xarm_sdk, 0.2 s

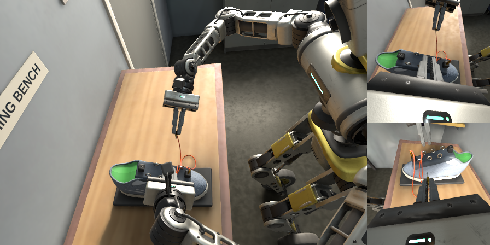R 490 -25 147, 25 84 -48, 94 -10 32, 5. L 512 127 168, 10 -83 -55, -94 11 -32, 9. Base. Camera 412 414 740, 7 -62 -78, -99 5 -13
right.set_servo_cartesian([489.7, -25.5, 147.2, 146.5, -54.6, 112.4])
right.set_gripper_position(42)
left.set_servo_cartesian([512.1, 126.9, 168.3, -149.5, -50.4, -120.9])
left.set_gripper_position(72)
base.move(0.0, 0.0, 0.0)

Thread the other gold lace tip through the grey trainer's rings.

right.set_servo_cartesian([504.8, 11.2, 134.0, 144.8, -55.9, 114.2])
right.set_gripper_position(4)
left.set_servo_cartesian([511.8, 127.0, 167.7, -149.3, -50.7, -121.0])
left.set_gripper_position(75)
